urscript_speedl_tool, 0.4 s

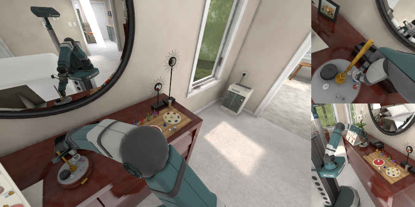R -424 580 314, -9 99 -12, -78 0 63, 2, tips 16 34 125, 16 57 126, 6 45 63. Base. Camera 675, 0 60 80, 100 0 0

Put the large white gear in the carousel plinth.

speedl(in_tool([0.028, 0.014, 0.032, 0.01, 0.00, -0.04]), a=5)
rq_move(255)
set_thumb([0.000, 0.000, 0.000])
set_index([0.000, 0.000, 0.000])
set_middle([0.000, 0.000, 0.000])
set_base([0.000, 0.000, 0.000])
